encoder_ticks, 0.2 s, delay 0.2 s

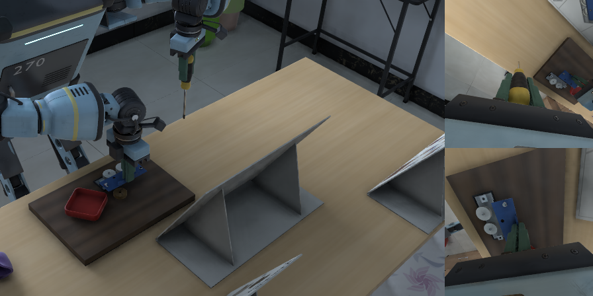R joints 121 16 -98 90 90 -83 -16, 513 -32 857, 1 -1 -100, 100 0 1, 2. L joints 132 51 -82 117 -75 102 90, 436 222 1023, 0 0 -100, 37 -93 1, 29. Torso joints 371. Base. Camera 1439 -730 1895, -52 58 -63, 70 71 8
3422,2228,938,3073,3077,1101,1870,2,3555,2623,1118,3375,1200,3208,3075,29,371,0,0,2048

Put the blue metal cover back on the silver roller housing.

3425,2221,923,3162,3070,1115,1965,0,3557,2622,1119,3374,1202,3210,3075,0,370,0,0,2048
